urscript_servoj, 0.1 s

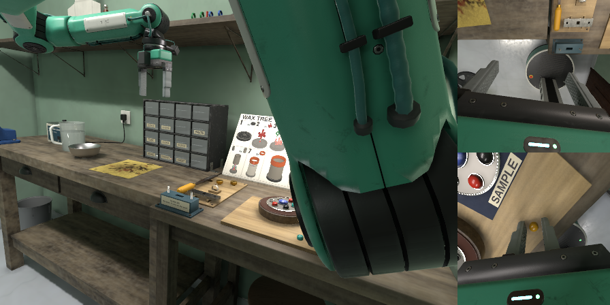R joints 17 20 -26 80 25 -88 55, 552 -258 24, 1 0 -100, -57 -82 0, 25. L joints 51 57 -57 121 -108 99 -123, 477 278 329, 0 0 -100, 0 -100 0, 110. Torso joints 901. Base. Camera 5 -398 318, 77 60 -20, 62 -78 7
servoj([0.2942, 0.3467, -0.4459, 1.4030, 0.4306, -1.5310, 0.9587]) # right
rq_move(197) # right
servoj([0.8956, 0.9895, -0.9983, 2.1205, -1.8817, 1.7358, -2.1415]) # left
rq_move(0) # left
set_torso([0.901])
set_base([0.000, 0.000, 0.0000])

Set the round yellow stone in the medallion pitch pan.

rq_move(255) # right
set_base([0.000, 0.000, 0.0002])
